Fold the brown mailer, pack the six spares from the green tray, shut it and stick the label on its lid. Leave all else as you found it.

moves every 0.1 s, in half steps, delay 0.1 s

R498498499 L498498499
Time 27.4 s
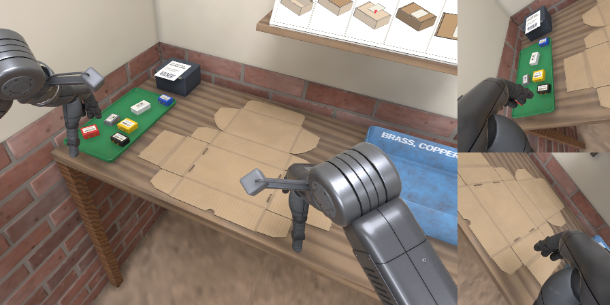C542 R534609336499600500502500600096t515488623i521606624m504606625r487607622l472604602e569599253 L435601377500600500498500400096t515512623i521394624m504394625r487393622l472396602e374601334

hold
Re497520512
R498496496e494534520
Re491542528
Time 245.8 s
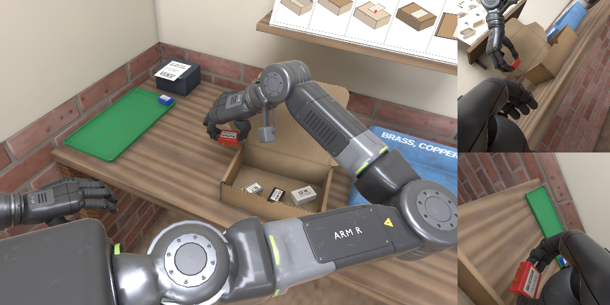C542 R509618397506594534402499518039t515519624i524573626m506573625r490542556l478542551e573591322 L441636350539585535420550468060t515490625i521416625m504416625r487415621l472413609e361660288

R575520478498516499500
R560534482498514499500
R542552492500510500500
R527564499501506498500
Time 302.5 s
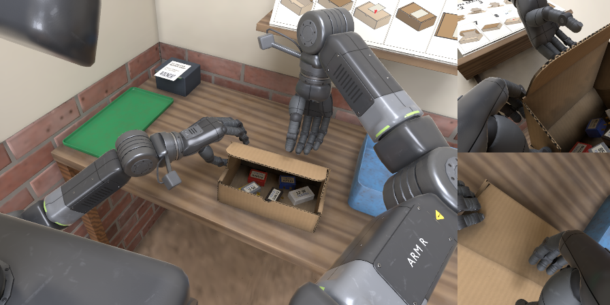C542 R538605375476573436534568565049t515515624i521579625m504578625r488579622l472581609e572575320 L510622389564571530442570459049t515485624i521421625m504421625r487421622l472419609e401642339

R497496498500500500500 L443470517489494495500
L464486507480490491500i500499500
Ri500499500 L487502498472484488500
L496508495469482489500t499500500i500498500
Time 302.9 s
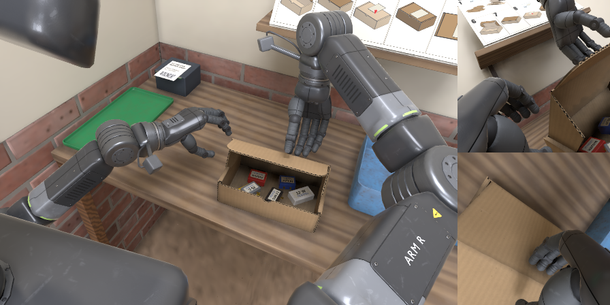C542 R538605375476573436534568565049t515515624i521580625m504578625r488579622l472581609e572575321 L500618392566571526447567448048t516485624i521423625m504421625r487421622l472419609e395642340

L499512494469482489500
L496512495467482488500e524516475
L496512495469482489500e513508487
L496512495469482489500e507504493
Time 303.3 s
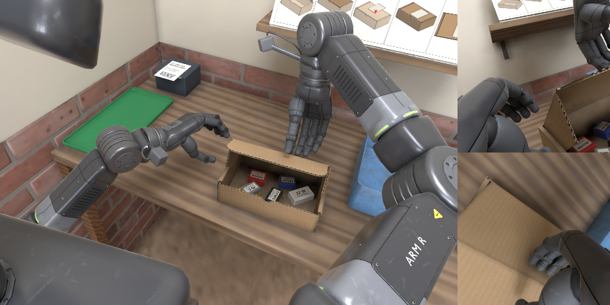C542 R538605375476573436534568565049t515515624i521579625m504578625r488579622l472581609e572575321 L500621391569570518461557428049t515485624i521422625m504421625r487421622l472419609e402647333

L499512494469482489500e506504494
L497510493467482488500e505502496
Ri500499501 L497512493467484488500e505502496
L497512493469484489500e504500498
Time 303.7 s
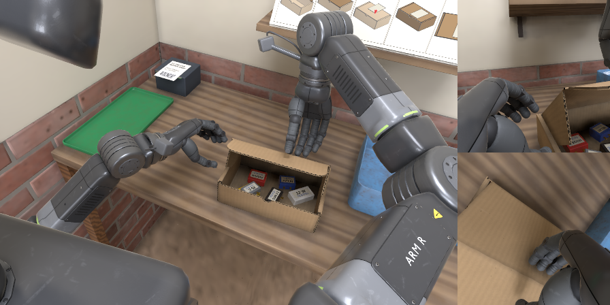C542 R538605375476573436534568565049t515515624i521579625m504578625r488579622l472581609e572575321 L500623390573568511476541412049t515485624i521422625m504421625r487421622l472419609e403648332

L499512494471484490500e504500501
L500510493472484491500e502498504
L508510491478488493500e507498504
L517508490487492494500e509498504
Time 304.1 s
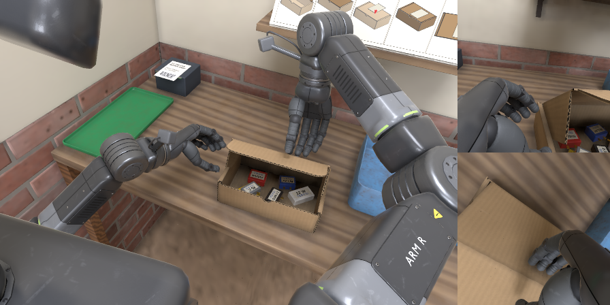C542 R538605375476573436534568565049t515515624i521578626m504578625r488579622l472581609e572575321 L500626389577564506488523403049t515485624i521422625m504421625r487421622l472419609e403648331

Ri500500499 L522508496e510496507
L521506502e507492514
L514506507e499490519
R498498499 L505510511e493490517
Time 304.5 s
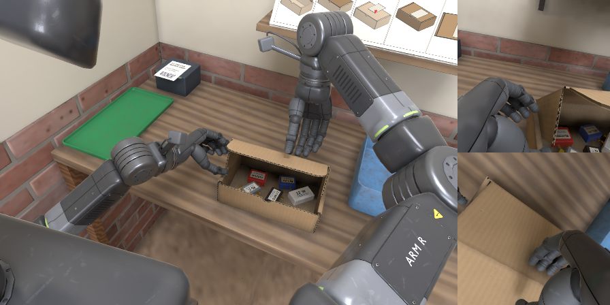C542 R538605375476573436534568565049t515515624i521578625m504578625r488579622l472581609e572575321 L505628388578563505491519402049t515485624i521422625m504421625r487421622l472419609e405647333

L502512508e488492514
Ri500501500 L499512502500500500500e486494510
L498512499t499500500
hold
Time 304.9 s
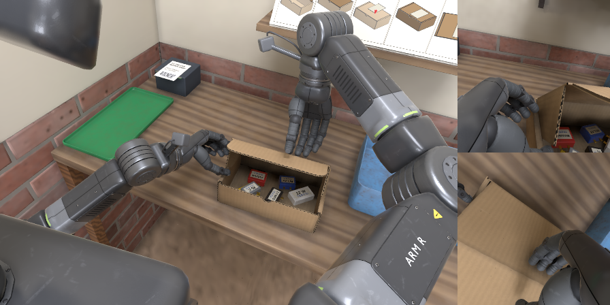C542 R538605375476573436534568565049t515515624i521578625m504578625r488579622l472581609e572575321 L506630390578563505491519402048t518484624i521422625m504421625r487421622l472419609e403645336

Lt496501500
hold
Lt495501500
R495498497507500497500e508494491 Lt494501500
R491500492520500492500i500501501e524482475 Lt493501500
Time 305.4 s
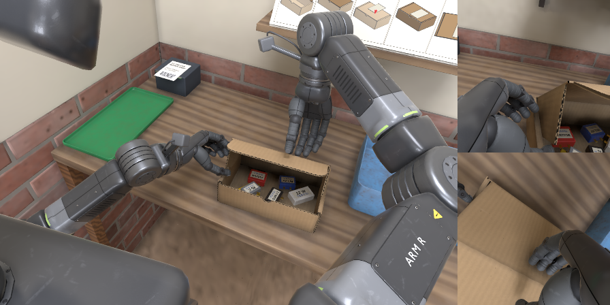C542 R538605375476573436534568565049t515515624i521579625m504578625r488579622l472581609e572575321 L506631390578563505491519402048t518485624i521422625m504421625r487421622l472419609e403645336

R490500486532500488500e535470459
R488500485538500487500m500501501e536478454 Lt492501500
R488502485538500487500e532494459
R490508486536500486500e530506462
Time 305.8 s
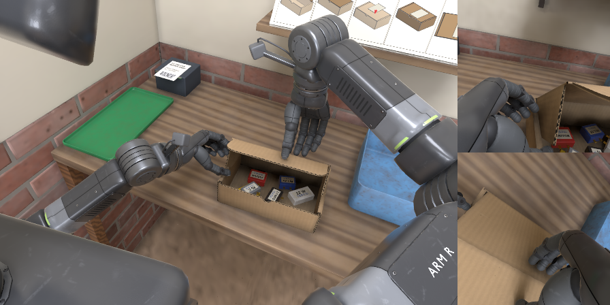C542 R536606373483588455539548579050t515515624i521580626m504579625r488579622l472581609e578570314 L506630390578563505491519402048t516485625i521422625m504421625r487421622l472419609e403644336

R492510487535500487500i500499499e527508463 Lt493502499
R492508487538500487500 Lt492503499
R492510487538500487500
R493512488536500486500t501503500
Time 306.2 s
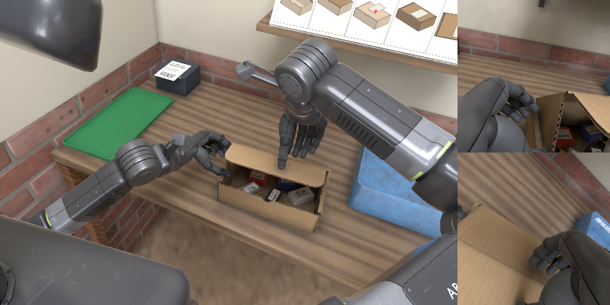C542 R535608372492597479542522588051t514513624i521578625m504579626r488579622l472581609e583571306 L506630390578563505491519402049t516485624i521422625m504421625r487421622l472419609e403645336

R496516492536500486500 Lt492502500
R496518495536502486500t501504500
R498522499538502487500 Lt492502500
R501526503535500487500t501505500 Lt492502499
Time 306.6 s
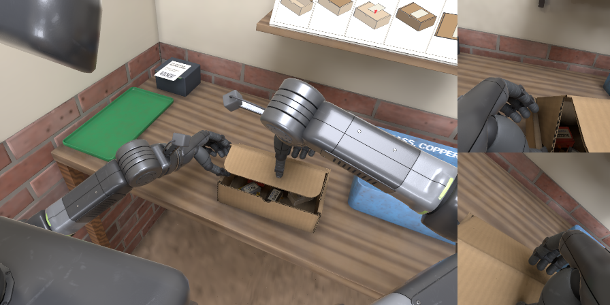C542 R535611371502600505543495590052t514512624i521579625m504579626r488579622l472581609e586575300 L506630389578562505491519402049t516485625i521422625m504421625r487421622l472419609e403645336

R503530509528500490500 Lt492502499
R505530518517500492500t501505500
R508530527504500498500t501504500
R511526534491500503500 Lt492503499
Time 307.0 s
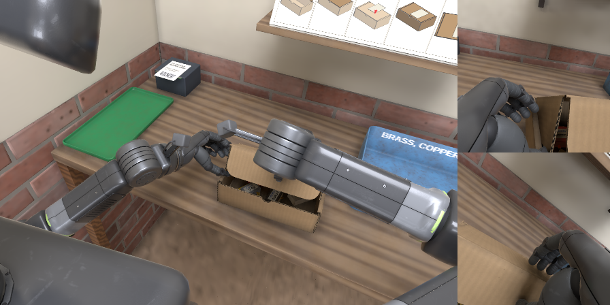C542 R536616374508597522542477588049t515515624i521579625m504579626r488579622l472581609e588579297 L506630389578563505491519402048t515485624i521422625m504421625r487421622l472419609e403645336

R510524531485502504500
hold
Lt492504500
Rm500499499
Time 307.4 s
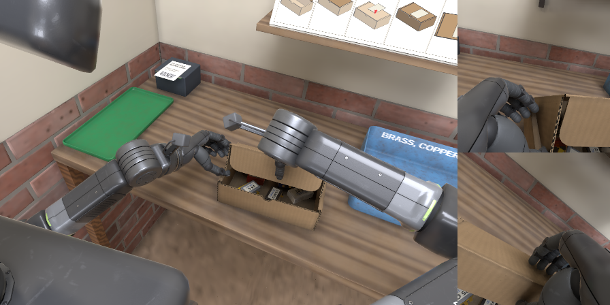C542 R537619378505599515543484589050t515514624i521579625m504580626r488579622l472581609e587580299 L506630389578562505491519402048t515485624i521422625m504421625r487421622l472419609e403645336

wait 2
R498504499504500498500t502504500m500498500 L493506496
R497504493508500496500 L489506491
R497504491511502495500 L489506488
R496506488511502495500t501504501m500497500 L487506487t491506499
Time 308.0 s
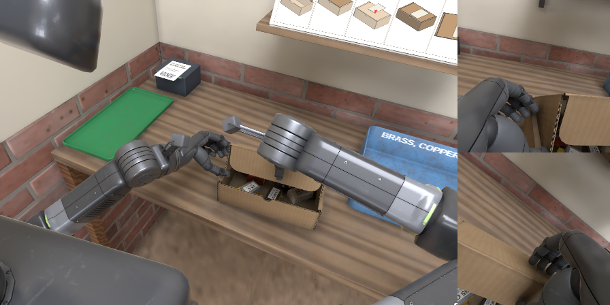C542 R537619377506598518542481589050t515515624i521579625m504580625r488579622l472581609e587581299 L506630389578562505491519402047t515483625i521422625m504421625r487421622l472419609e403646335

R496508488511502495500 L488506485t491507499
R498510489511500495500 L488504485t491508499
R499512490508502496500m500495500 L490504486t491509499
R499516490508502496500t500504499m500495499 L491504489t491510499
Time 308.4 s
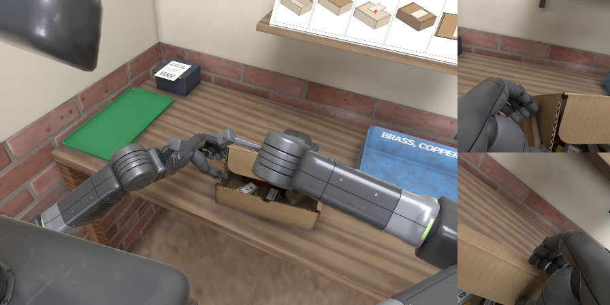C542 R536620375509596526541472587050t516515625i521579625m504581626r488580622l472581609e588583297 L504630387578562506492519402046t516482624i520421625m504421625r487421622l472419609e402647334

R499522490511502495500i500500501m499494499r499498499 L492504490i501500500
R499528487512502493500t500503499 L493504493t490510499
R498534484512504493500m499493499r499497499 L494504494t490510499
R497538483513504494500t500502500i500498500m499492499r500496500 Lt490510499
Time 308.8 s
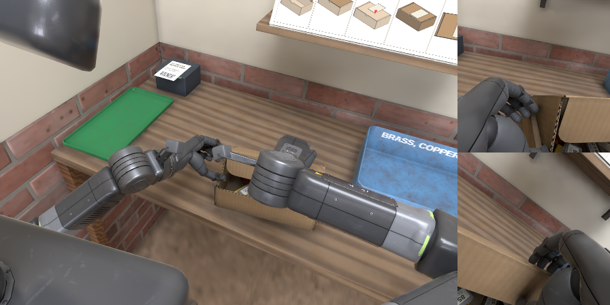C542 R536621374512593535540463584050t515516624i521580626m504582625r487582621l472581609e588585295 L504631385578562506492519402047t516483624i520421625m504421625r487421622l472419609e401647333

R499536487t500501500m499491499r500495500 Lt490509499
R501530491497502501500i500496500m499489499r500493500 Li502500500
R503528495i500495500m500488499r500492500 Lt489507499
Ri500494499m500487498r500491500
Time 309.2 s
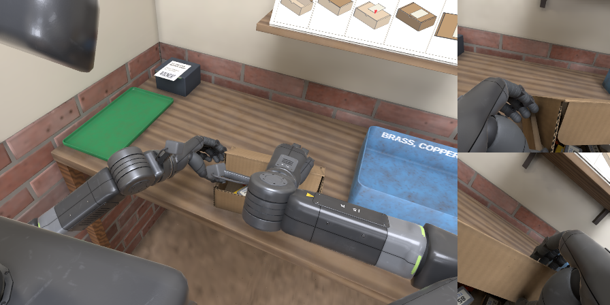C542 R535623373516589544539454580052t515516624i521582626m504584625r487584621l472581609e588588295 L503631385578562506492519402051t516487624i520422625m504421625r487421622l472419609e401647332

Ri500493499m500486498r500490500 Li502499501
R502522497t499500500m500485498r500489500 Lt489505499
R503514499488502504500i500493500m500485498 Lt488504499i501499501
R502506501487502506500m500485498r500489500
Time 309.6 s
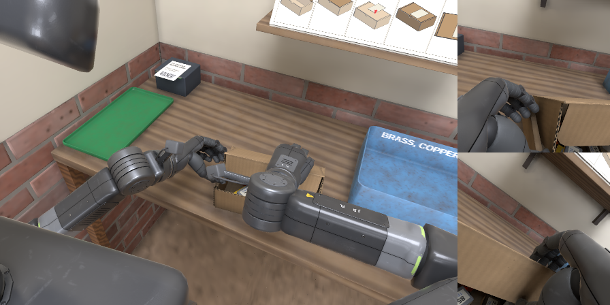C542 R535623373516589544538454580052t515515624i521581625m504583625r487582621l472581609e588588295 L503631385578563506492519402052t516488625i521422626m504421625r487421622l472419609e401647332

R502500501487502506500t500502500m500485498 Lt488503499i501498500
R501494503488500504500t500504500 Lt488502499
R501490506489500505500t500506500r501494499 Li501498500
R499488504492500504500t500508500i499500500r501497499 L497502498t497498499i500502499r500504500l500504500
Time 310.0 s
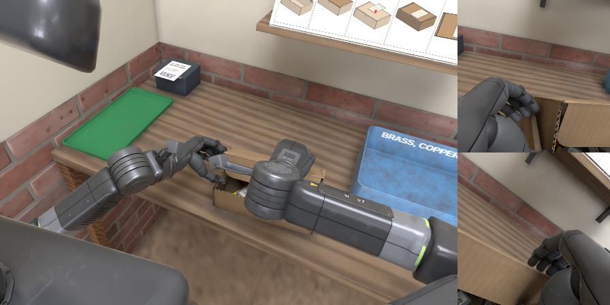C542 R535621373514591538539459583051t515510625i521575625m504576625r487575622l472581609e588586295 L503630385578562506492519402052t515488625i521421626m504421625r487421622l472419609e401647333

Rt500509499i500503500m500493498r501499499 L493498496t500493499i499505499m501502500r500506500l500506500
Ri500504500r500501500 L492496490502500501500t501488498i499507499m501503499r500499500l500499500
Rt500509499m500496498r500502500 L490494486502496501500t501489499m500503500
Rt499509499m500497498r500503500 L487494484500492500500t499503501i500496501m500498501
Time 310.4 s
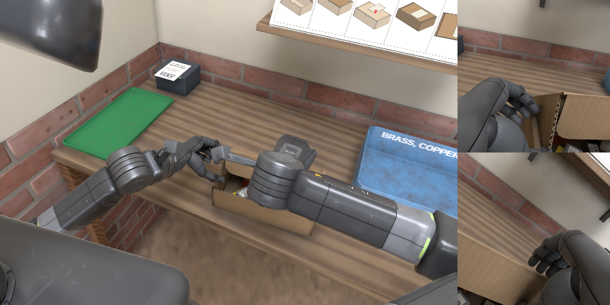C542 R535620374512593535539463584048t515512624i521577625m504574625r488574621l472581609e588585295 L503630384577563506492519402044t516482624i521425625m504423625r487425622l472423609e401647332

Rm500497499r500503500 L487498484500490500500t499508501
Rt499508499m500497499r500503500 L487502487500492500500m500498500
Rm500498499r500503501 L494508491500496500500
Rm500498500 L497510498
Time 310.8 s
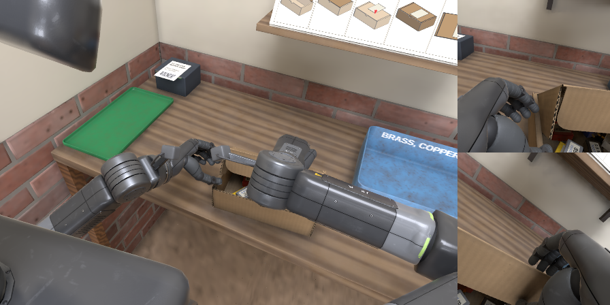C542 R535620374512593535540463584048t515515624i521578625m504576625r488577621l472581609e588585295 L501630381577563510498519402047t516484625i521421626m504421626r487421622l472419609e401649329

Rt500507500m501498500 L498510499t497504500
Rm501498500 Lt496504500
Rm501498500 Lt494505500
R499500502t499505500m500498500
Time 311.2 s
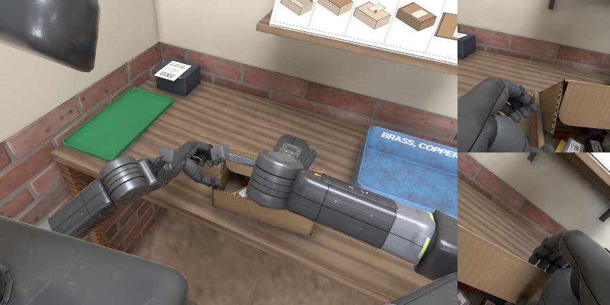C542 R535620374512593535540463584046t515517624i521578625m504577625r488580622l472581609e588585296 L500630381577563511498519402047t519483624i521421626m504421625r487421622l472419609e401650328

Rt499504500m500499500 Lt493506500
R497502498497500501500 Lt492506500
R494508491493498503500t499503500 Lt491506500
R491516484494498501500m500499500e503498495
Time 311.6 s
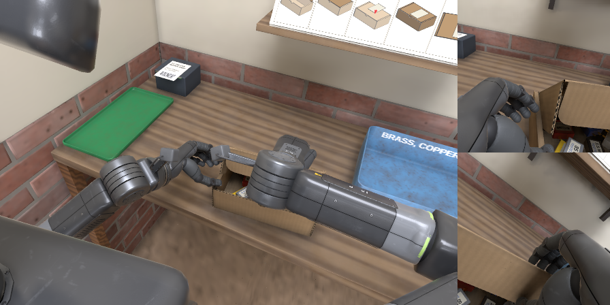C542 R535620373512593534540464584046t515517625i521579625m504579625r488580622l472581609e588585296 L500630381577563511498519402047t518484624i521421626m504421625r487421622l472419609e401650328

R492524483501498498500t499502499 Lt491506499
R492528483509498497500r500499499 Lt490506499
R491530484512498496500t500503499m500496500 Lt490507499
R493528486511498498500m500494500r500497499
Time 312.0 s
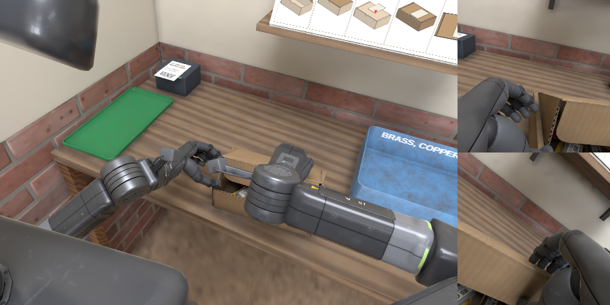C542 R534623371513592538538460583051t514515624i521581625m504582625r488582622l472581609e588586294 L500630381577563511498519402049t517485624i521421626m504421625r487421622l472419609e401649327

Ri500497500m500493500
R497508498500500500500 Lt489506499
Rt501504500i500497500m500492499 Lt489506500
Ri500497500m500492499
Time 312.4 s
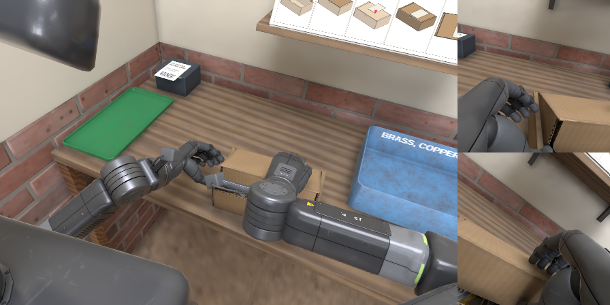C542 R534626369514590542537456582052t514514624i521580625m504582626r488580621l472581609e588589293 L500630381577563511499519402049t516485624i521421626m504421625r487421622l472419609e401650327

Ri500497500m500491499
R491504496492500502500 L496504499t489506499
R484504492483498503500i500497500m500491499 L493500500t489506499
R477500492478494504500t502506500m501490499r500500501 L487494501t489506499
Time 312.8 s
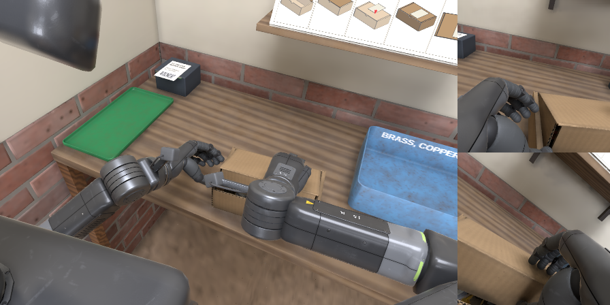C542 R533626369514591539537459583052t514514624i521579626m504581626r488579621l472581609e588589293 L500630381577563511499519402049t515486625i521421626m504421625r487421622l472419609e401650328

R474496492475490505500m501490498 L484490502e486494510
R474494492474488507500m501490498r500501500 L483484500t493504499
R480494494473492508500m501490498 L482482498t498502499
R488496492474494509500 L481480497t501500500
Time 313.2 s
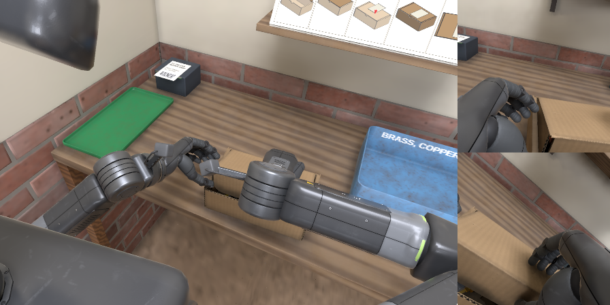C542 R529625367509597525533474591049t516514625i521578626m504579625r488579622l472581609e587586296 L497627381577563511498519402054t506490624i521421626m504421625r487421622l472419609e399648329

R493498493476498508500t499506499i500499499 L478478497t506497500
R494498491477500509500e498482506 L478476497t508496501
R494498494477500509500i500501500 L478478497t507496501
R496500492478498507500i500502500m500494499 L479478498504504505500
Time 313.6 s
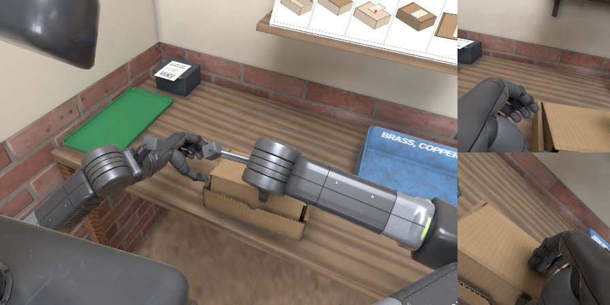C542 R528624365503600509533490594045t515517624i521577625m504576625r488579621l472581609e587583298 L493623380577563511498519402051t512487624i521421626m504421625r487421622l472419609e397648330

R496502492482498505500m500496500 L483480500506508513500
R496502492488500504500t499499500i500501500m500498500 L486480503510514521500
R497506493t500496500m499500500 L488482507511518527500
R497506493494500501500m500501500 L488484507513520531500
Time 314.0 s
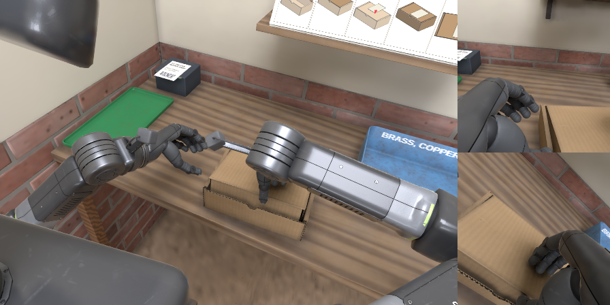C542 R527625364500600498533502594042t515519624i521578625m504574625r488579621l472581609e587581299 L490620381570571509489523403049t515486625i521421626m504421625r487421622l472419609e395644336

R496508492493500503500m500502500 L488482507512520532500
R496506492493500503500t500498501m500502501 L489482505512520532500
R497506493m500502501 L491482506513520531500
R497506493494500501500 L491484506513520531500
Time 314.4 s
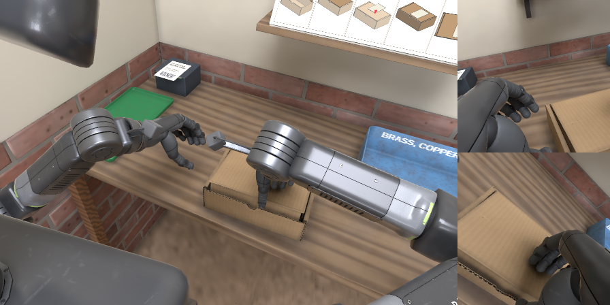C542 R527626363498600495533506594048t515515624i521580625m504576625r488579621l472581609e587582299 L488617382554584507470527409049t515486625i521421626m504421625r487421622l472419609e393635347

R497508493494500501500m500502501 L489484505515520532500
R497508493494500501500 L489484505513520531500
R497508493496500502500 L489484505513518528500
R497508493496500502500 L493488503508514520500
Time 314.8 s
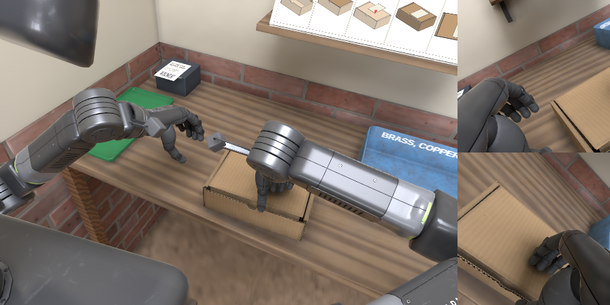C542 R526628362497600491533509594050t515515625i521579625m504579626r488579621l472581609e586582299 L485615384536593510451527417049t515486625i521421626m504421625r487421622l472419609e393626356

R498510496 L496494499504508512500
R498512496 L498496499
R497514498m499499499 L498496499502500501500
hold
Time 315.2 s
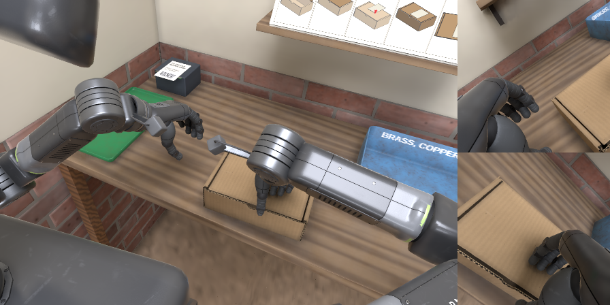C542 R526630361497599490533510594050t515515625i521579625m504579625r488579621l472581609e586583299 L484614384529595511445525420049t515486625i521421626m504421625r487421622l472419609e393622359

R498508496
hold
Ri500501501m501501501
hold
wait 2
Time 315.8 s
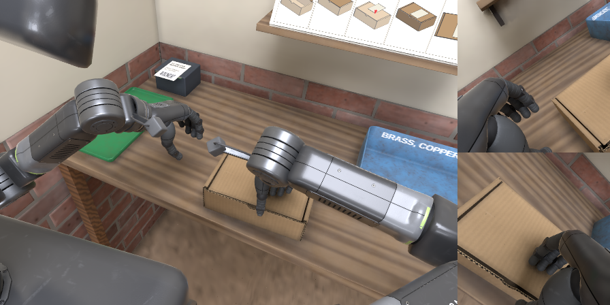C542 R526630361497600492533509594049t515514625i521578625m504578625r488579621l472581609e587583299 L484614384529595511445526420049t515486625i521421626m504421625r487421622l472419609e393622359

R499476497
R498442499i501501501
R497416501e498456511
R497418498i500499500 Le495496504
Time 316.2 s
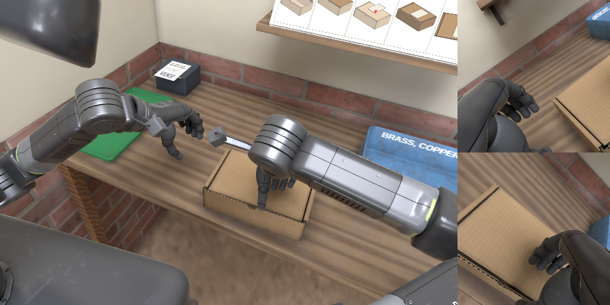C542 R526623361496599490533510594050t515515625i521580626m504579626r488579621l472581609e587581299 L484614385528595511445526420049t515486625i521421626m504421625r487421622l472419609e394622359

R499448497
R498480499
R498496499
hold
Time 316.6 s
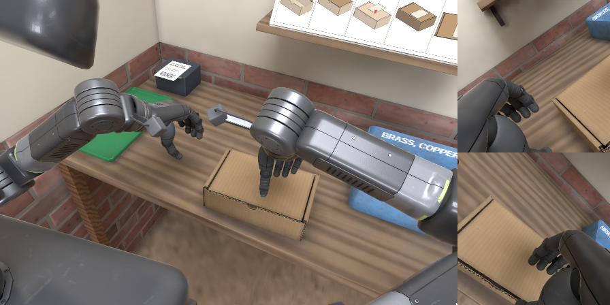C542 R526614361496599490533511594049t515515625i521578626m504579626r488579621l472581609e586575300 L484614384529595511445526420049t515486625i521421626m504421625r487421622l472419609e393621360

hold
R498498499 Li500499500
Lt500506501i501492501m500495501r500506498l501502500
Lt500516501i502486501m501486502r501523488l503517498
Lt500523499i502478499m502478501r502535468l506537483
Lt501520497i502481497m502478499r502532455l506540461
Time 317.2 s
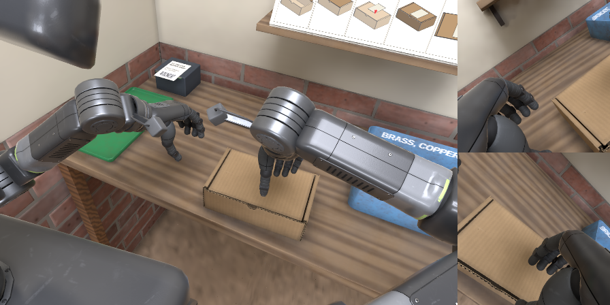C542 R526614361496599490533511594049t515515625i521578626m504579626r488579621l472581609e586575300 L484614384529595511445526420063t515492626i522413627m504416626r488430619l473423609e393621360

Lr502516459l504523456
Li501495499l500506468
Ll500498488
Lr500499497l500499497
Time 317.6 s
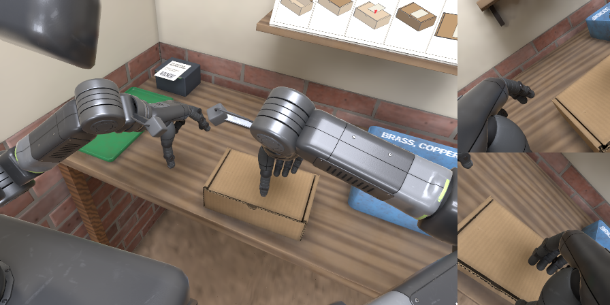C542 R526614361496599490533511594049t515515625i521578626m504579626r488579621l472581609e586575300 L484614384529595511445526420096t515511623i524394624m506394625r490461569l479462564e393621360

Ll501500499
Rt500498500i500504500m500501500r500499500
Rt500490501i501512501m500507501r500489498l501495500
Rt500481500i502519500m501517501r501467479l503477494
Rt500477498i502519499m502523500r502463459l506460475
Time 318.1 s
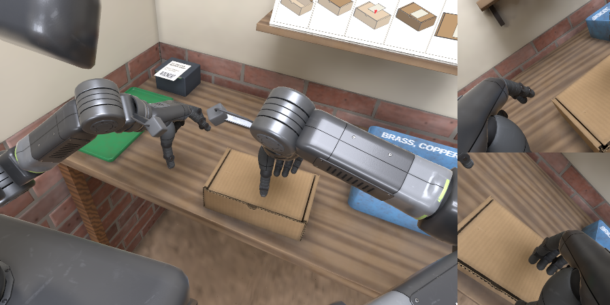C542 R526614361496599490533511594055t515512625i521583626m504581626r488577621l473580609e586575300 L484614384529595511445526420096t515512623i524394624m506394625r490460566l479461560e393621360

Rt500483497i502516497m502520498r503474454l505464455
Ri501509498r501492467l503482461
hold
Rm500501500r500501494l501500494
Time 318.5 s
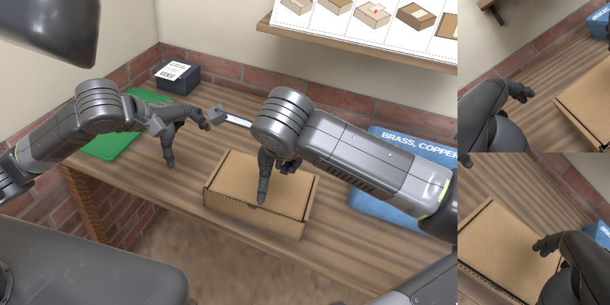C542 R526614361496599490533511594096t515489623i524605624m506605625r490539573l478537568e586575300 L484614384529595511445526420096t515512623i524394624m506394625r490460566l479461560e393621360

Rr500500498l501500498
Rr500501499l501500498 Le508510496
Le527532482
Le544548470
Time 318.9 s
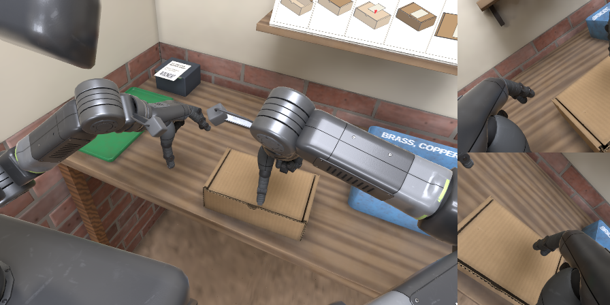C542 R526614361496599490533511594096t515488623i524606624m506606625r490540567l479538562e586575300 L484614384529595511445526420096t515512623i524394624m506394625r490460566l479461560e394622359

Rl500500499 Le554552462
Le558550460
Le559544458
Rl500501499
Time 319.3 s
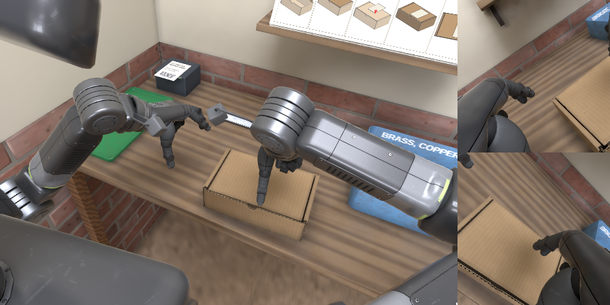C542 R526614361496599490533511594096t515488623i524606624m506606625r490540566l479538561e586575300 L484614384529595511445526420096t515512623i524394624m506394625r490460566l479461560e404632352

Le516510491
hold
hold
hold
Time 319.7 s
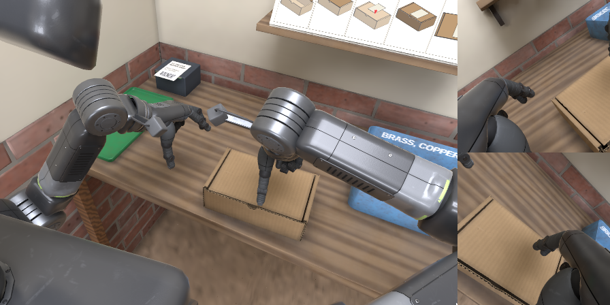C542 R526614361496599490533511594096t515488623i524606624m506606625r490540566l479539560e586575301 L484614384529595511445526420096t515512623i524394624m506394625r490460566l479461560e409635349

hold
hold
R507498504500484500500t500509502i500497501m500496500 L487500530507496500500t500491502i500506501m500503500e473492508
R515500510502470501500t500515502i500491501m500491500 L475500563513492499500t500485502i500512501m500509500e457490510
R521500512503462502500t500517501i500489501m500488500 L468502580517490500500t499483501i500514501m500512500
